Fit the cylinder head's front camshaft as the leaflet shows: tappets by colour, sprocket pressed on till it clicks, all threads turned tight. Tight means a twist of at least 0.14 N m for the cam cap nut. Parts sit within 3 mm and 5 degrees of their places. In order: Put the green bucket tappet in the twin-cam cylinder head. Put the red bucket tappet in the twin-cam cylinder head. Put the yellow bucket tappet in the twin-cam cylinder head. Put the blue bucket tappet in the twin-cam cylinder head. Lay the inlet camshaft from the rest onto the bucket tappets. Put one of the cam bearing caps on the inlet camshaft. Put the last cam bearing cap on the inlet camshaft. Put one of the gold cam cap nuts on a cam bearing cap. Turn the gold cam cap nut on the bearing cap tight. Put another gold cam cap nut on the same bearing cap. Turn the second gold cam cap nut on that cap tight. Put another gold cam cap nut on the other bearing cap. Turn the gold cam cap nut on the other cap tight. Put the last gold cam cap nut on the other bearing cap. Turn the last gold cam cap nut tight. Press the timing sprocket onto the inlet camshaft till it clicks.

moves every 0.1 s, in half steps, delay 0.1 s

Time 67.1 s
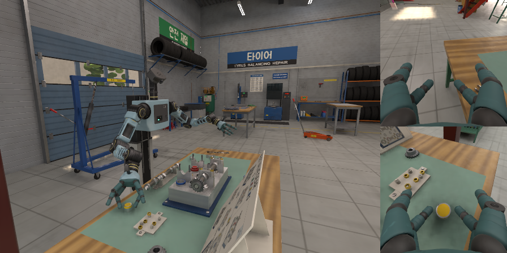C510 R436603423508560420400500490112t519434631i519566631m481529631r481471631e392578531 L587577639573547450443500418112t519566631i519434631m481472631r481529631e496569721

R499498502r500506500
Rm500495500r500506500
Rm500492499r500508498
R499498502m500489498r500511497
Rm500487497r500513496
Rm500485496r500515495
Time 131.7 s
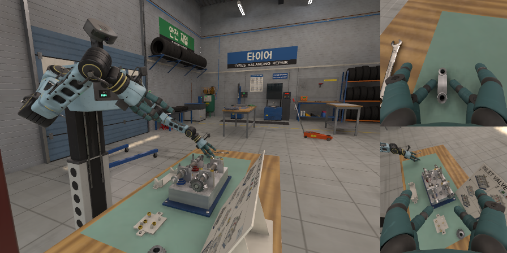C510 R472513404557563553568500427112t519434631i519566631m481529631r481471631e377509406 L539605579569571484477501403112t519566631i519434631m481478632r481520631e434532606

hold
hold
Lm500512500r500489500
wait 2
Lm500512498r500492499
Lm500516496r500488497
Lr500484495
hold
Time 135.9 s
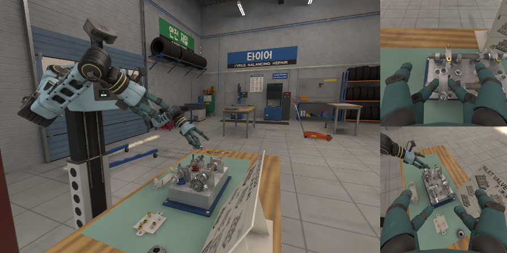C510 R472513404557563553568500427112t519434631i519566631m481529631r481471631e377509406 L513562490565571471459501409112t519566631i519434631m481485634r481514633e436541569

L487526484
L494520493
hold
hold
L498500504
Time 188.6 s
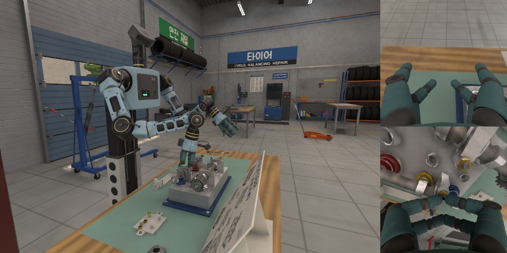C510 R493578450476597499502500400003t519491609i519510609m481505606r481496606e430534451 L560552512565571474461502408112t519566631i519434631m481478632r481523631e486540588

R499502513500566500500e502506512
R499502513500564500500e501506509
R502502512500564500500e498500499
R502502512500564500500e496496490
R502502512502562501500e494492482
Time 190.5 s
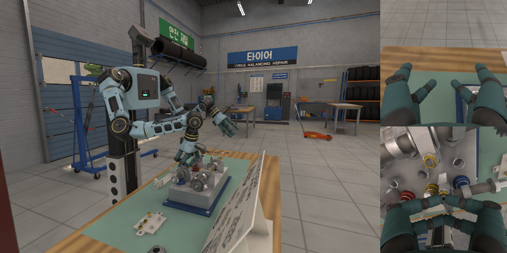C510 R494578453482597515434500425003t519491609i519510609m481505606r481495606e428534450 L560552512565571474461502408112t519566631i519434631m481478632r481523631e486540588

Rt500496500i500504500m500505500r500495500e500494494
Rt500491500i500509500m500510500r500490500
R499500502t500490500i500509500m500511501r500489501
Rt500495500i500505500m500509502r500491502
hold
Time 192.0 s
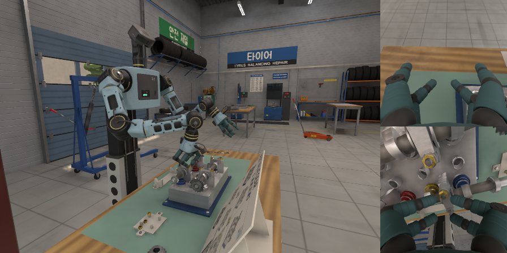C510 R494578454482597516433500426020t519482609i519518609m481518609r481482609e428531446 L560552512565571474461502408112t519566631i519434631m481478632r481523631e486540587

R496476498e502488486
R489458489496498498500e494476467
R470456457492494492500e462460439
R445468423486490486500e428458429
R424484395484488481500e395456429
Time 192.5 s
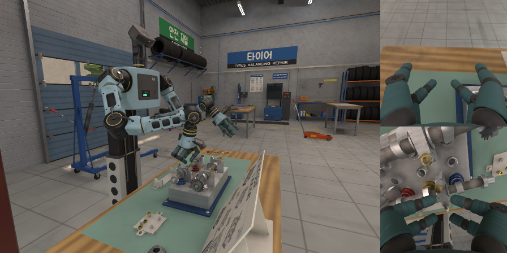C510 R492573450484598513434499424020t519482609i519518609m481518609r481482609e426528441 L560552512565571473461502408112t519566631i519434631m481478632r481523631e486540587

R415492381483486478500
R411498375482484475500
R415508376481482473500
R420534385479482472500e376444475
R428562397479482472500
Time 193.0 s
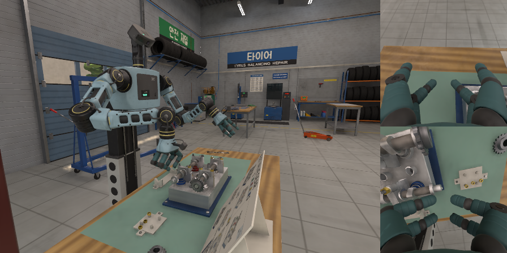C510 R476573425501600500443500418020t519482609i519518609m481518609r481482609e402518429 L560552512565571474461502408112t519566631i519434631m481478632r481523631e486540587

R435590411480482470500
R443606423480482470500
R451614435482484471500
R458612444483486473500
R467594460488490478500
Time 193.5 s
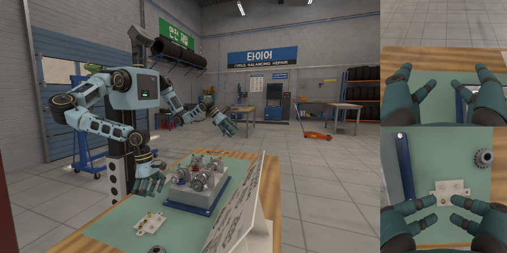C510 R464592407522597489454500411020t519482609i519518609m481518609r481482609e383510428 L560552512565571474461502408112t519566631i519434631m481478632r481523631e486540587

R476570473492492484500
R486542488
hold
R496506500
R499500502498500499500
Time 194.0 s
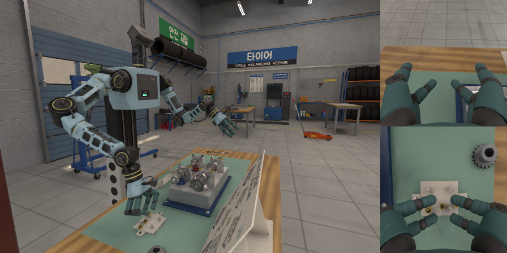C510 R461603402531594486458500409020t519482609i519518609m481518609r481482609e381513431 L560552512565571474461502408112t519566631i519434631m481478632r481523631e486540587

hold
hold
R498498504
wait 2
R500500504500488500500
R504502506500472500500
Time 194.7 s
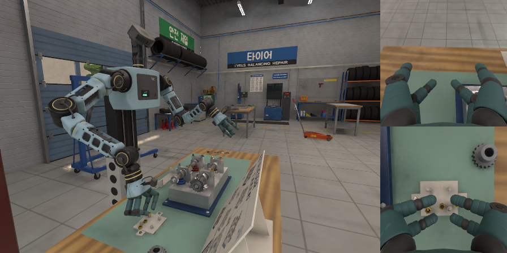C510 R461603402531594485458500409020t519482609i519518609m481518609r481482609e381514431 L560552512565571474461502408112t519566631i519434631m481478632r481523631e486540587

R507506509500452500500
R508508512500436500500
R509510515500424500500
R507510516500418500500
R506512518500416500500
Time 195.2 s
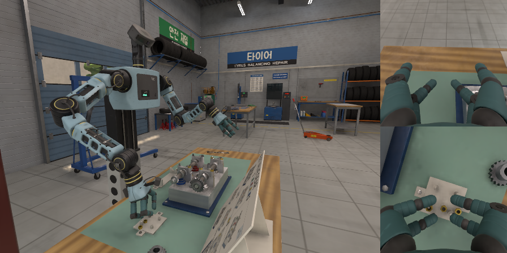C510 R462605404534594498495500400020t519482609i519518609m481518609r481482609e383513430 L560552512565571474461502408112t519566631i519434631m481478632r481523631e486540587

R504512517501418498500
R502514516501426498500
R502514512501440498500
R501518509500460500500
R500522506498478499500
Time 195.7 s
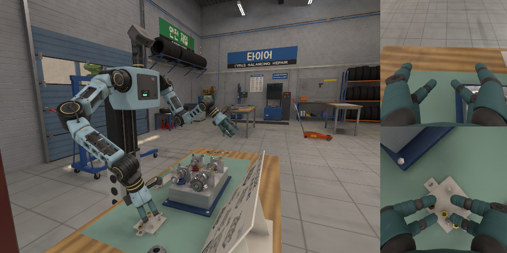C510 R463608407531594516545500411020t519482609i519518609m481518609r481482609e388517430 L560552512565571474461502408112t519566631i519434631m481478632r481523631e486540587

hold
R498510504
hold
hold
hold
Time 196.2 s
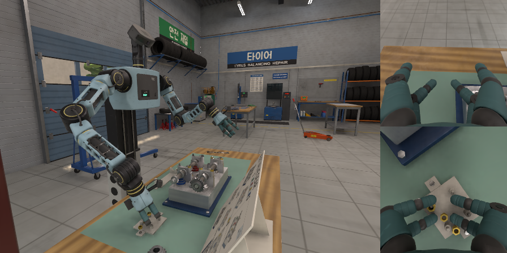C510 R463611407530594517551499414020t519482609i519518609m481518609r481482609e391520432 L560552512565571474461502408112t519566631i519434631m481478632r481523631e486540587

hold
hold
R499496502
R500496500
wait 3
Rt500505500i500495500m500496500r500505500
hold
Ri500495500m500495500
Rt500505500i500495500m500495500r500505500
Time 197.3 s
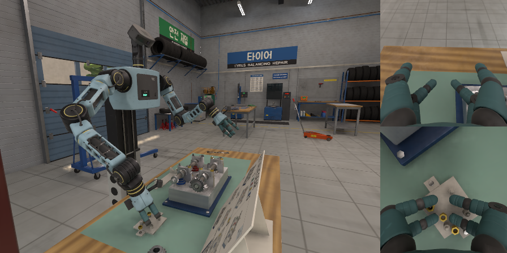C510 R463611407530594517551499414014t519485609i519515609m481516609r481485609e391520432 L560552512565571474461502408112t519566631i519434631m481478632r481523631e486540587

Rt500505500i500495500r500505500
Ri500495500m500496500
Rt500505500i500495500m500496500r500505500
Rt500505500i500495500m500501500r500499500
Rt500505500i500495500
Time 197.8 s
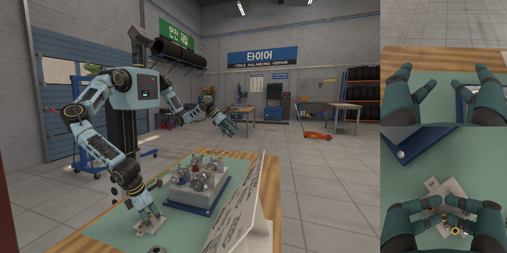C510 R463611407530594517551499414001t519491609i519509609m481511609r481490609e391520432 L560552512565571474461502408112t519566631i519434631m481478632r481523631e486540587

Rt500501499i500498498m500497499r500503498
Ri500498498
Rr500504499
hold
Rm500497499
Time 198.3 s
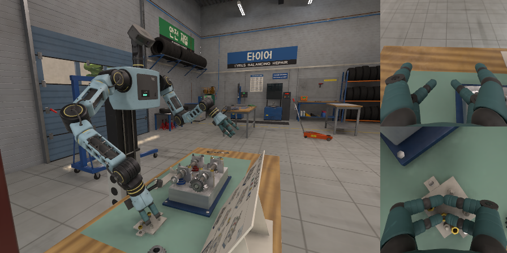C510 R463611407530594517551499414000t519493609i519507609m481510608r481491608e391520432 L560552512565571474461502408112t519566631i519434631m481478632r481523631e486540587

Rr500503499
R499494502
R499484502
R498468504500498500500
R498450504
R497434512500478500500
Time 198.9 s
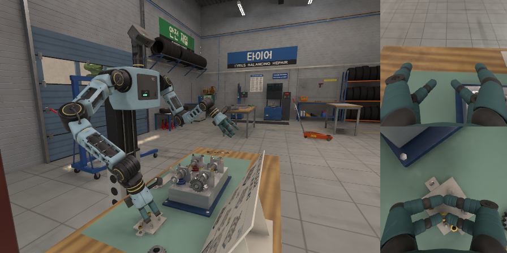C510 R463608407530594517551499414000t519493608i519507609m481510609r481491609e390518431 L560552512565571474461502408112t519566631i519434631m481478632r481523631e486540587

R500420526500444500500
R502416538500410500500
R503416546502384501500
R500418548502370501500
R498420547502364501500
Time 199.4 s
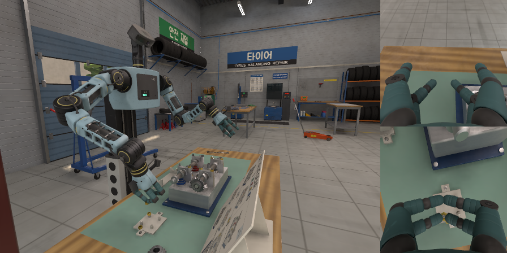C510 R463593413518594528586499449000t519493608i519507609m481510609r481491609e389511427 L560552512566571474461502408112t519566631i519434631m481478632r481523631e486540587

R495422543500362500500
R496424542500362500500
R499430539501362503500
R502438538501364503500
R508444538501364503500
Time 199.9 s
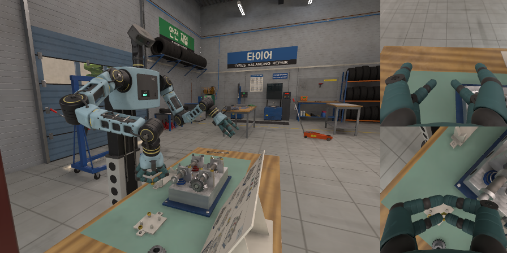C510 R462578421486594530591500541000t519493608i519507609m481510609r481491609e396510425 L560552512566571474461502408112t519566631i519434631m481478632r481523631e486540587

R512452539499364502500
R518462540499362502500
R525472545499364502500
R532482548500364500500
R539490553500366500500
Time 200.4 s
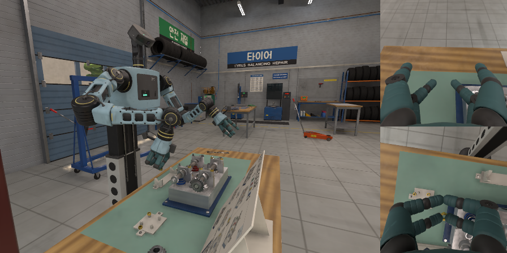C510 R465570428467594505518501598000t519493608i519507609m481510609r481491609e406511424 L560552512566571474461502408112t519566631i519434631m481478632r481523631e486540587

R544496555500364500500
R550498557499364502500
R554498559499364502500
R557498562500366500500
R558498565500368500500
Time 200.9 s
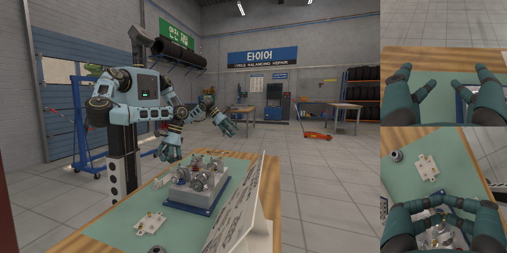C510 R475569438476594475429500570000t519493608i519507609m481510609r481491609e416513426 L560552512566571474461502408112t519566631i519434631m481478632r481523631e486540587

R558498565500374500500
R549498559500392500500
R539498548500416500500
R524498531501444498500
R512498518501470498500
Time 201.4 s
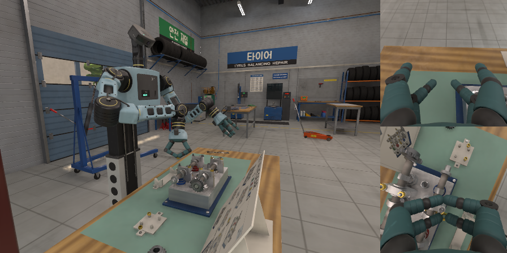C510 R487569450500594465400499500000t519493608i519507609m481510609r481491609e422513428 L560552512565571474461502408112t519566631i519434631m481478632r481523631e486540587

hold
hold
hold
R500512494502500501500
R501524487504500500500
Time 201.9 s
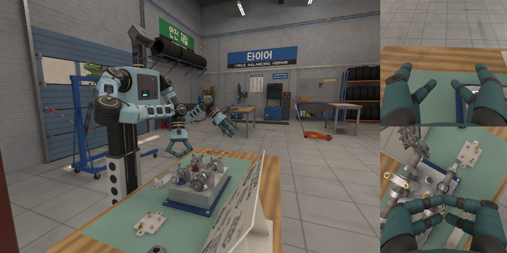C510 R488569451503594466400500491000t519493608i519507609m481510609r481491609e423512428 L560552512565571474461502408112t519566631i519434631m481478632r481523631e486540587

R499530487
R499526491504500500500
R499516497
R497508501
hold
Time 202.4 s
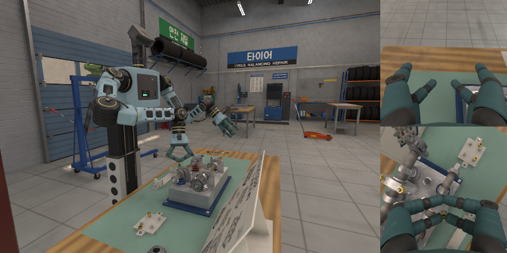C510 R488574449503595468400500491000t519493608i519507609m481510609r481491609e421513428 L560552512565571474461502408112t519566631i519434631m481478632r481523631e486540587

hold
hold
R499500502
R499504502
R499508502
R499510502
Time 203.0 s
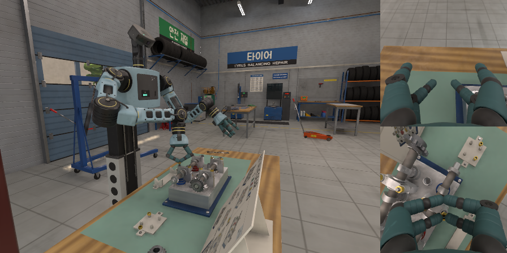C510 R488575449503595468400500491000t519493608i519507609m481510609r481491609e421513428 L560552512565571474461502408112t519566631i519434631m481478632r481523631e486540587

R499510502
hold
R497504501
Rr500503498
hold
hold
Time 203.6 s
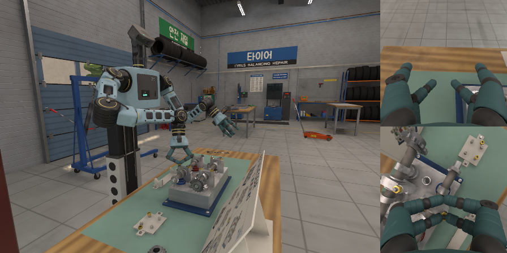C510 R488576449503595468400500491000t519493608i519507609m481510609r481491609e421514428 L560552512565571474461502408112t519566631i519434631m481478632r481523631e486540587

R490500503500548500500
R481502503500596500500
R475502507499636502500
R475502513499650502500
R479502519499654502500e528512520
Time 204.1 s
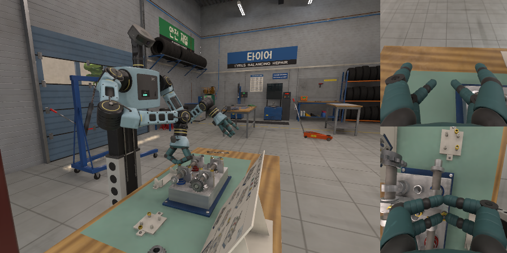C510 R485576449487595471408500540000t519493608i519507609m481510609r481491609e423516431 L560552512566571474461502408112t519566631i519434631m481478632r481523631e486540587

R482502523499656502500e525498508
R487502525499656502500e519484497
R493502527499656502500e503496497
R499500528499656502500e489506500
R504502528501656503500
